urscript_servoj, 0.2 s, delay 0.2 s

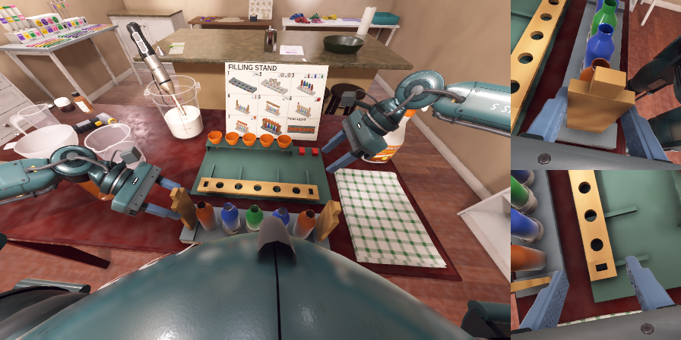R joints 100 57 -101 108 -67 65 -44, 441 -163 188, 0 47 -88, 100 0 0, 63. L joints 79 91 -101 127 -49 49 -80, 299 211 138, 0 -79 -61, -100 0 0, 55. Torso joints 491. Base. Head 5 50. Camera 106 7 514, 64 6 -76, 9 -100 0
servoj([1.7367, 0.9949, -1.7592, 1.8844, -1.1681, 1.1303, -0.7764]) # right
rq_move(109) # right
servoj([1.3799, 1.5806, -1.7593, 2.2251, -0.8554, 0.8570, -1.3949]) # left
rq_move(127) # left
set_torso([0.491])
set_base([0.000, 0.000, 0.0000])
set_head([0.0868, 0.8680])

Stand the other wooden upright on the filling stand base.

servoj([1.3604, 1.5730, -1.7739, 2.2143, -0.8486, 0.8375, -1.4280]) # left
rq_move(145) # left
set_base([0.000, 0.000, -0.0001])
